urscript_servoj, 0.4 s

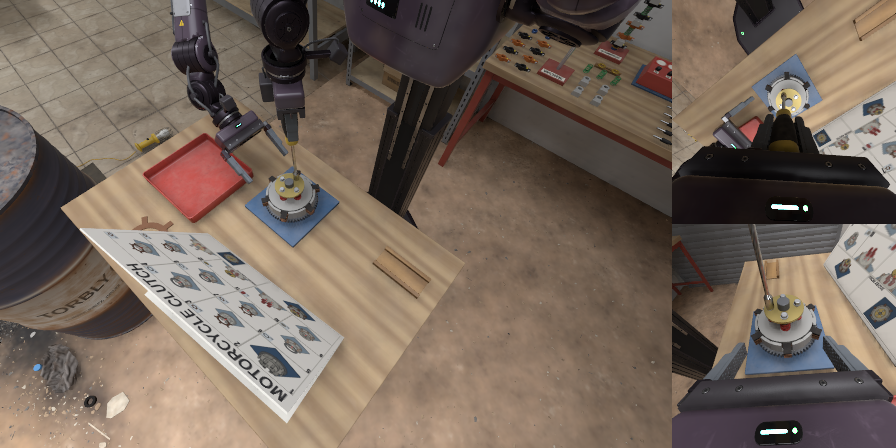R joints 73 74 -124 107 -15 33 -149, 337 -178 936, 1 84 -54, 100 -1 0, 110. L joints 121 -5 -109 110 -59 21 -13, 315 -90 1101, 0 -1 -100, 64 77 0, 29. Torso joints 861. Base. Camera 611 255 1539, -38 -28 -88, -65 76 4
servoj([1.2826, 1.2934, -2.1712, 1.8693, -0.2545, 0.5829, -2.5960]) # right
rq_move(0) # right
servoj([2.1128, -0.0887, -1.9003, 1.9246, -1.0229, 0.3687, -0.2314]) # left
rq_move(187) # left
set_torso([0.861])
set_base([0.000, 0.000, 0.0000])

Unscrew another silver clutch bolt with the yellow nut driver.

servoj([1.2810, 1.2915, -2.1714, 1.8674, -0.2528, 0.5833, -2.5960]) # right
servoj([1.9963, -0.0825, -1.8117, 1.8876, -1.1847, 0.3070, 0.6725]) # left
rq_move(254) # left
set_base([0.000, 0.000, -0.0003])
